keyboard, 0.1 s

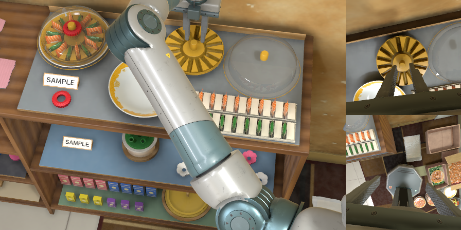R 427 1068 575, 0 100 0, 88 0 -47, 128. L 49 1291 1031, 0 100 0, 98 0 -20, 34. Base. Camera 2213, -1 86 51, 100 1 0

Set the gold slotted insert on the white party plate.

L> a1 f7 q1
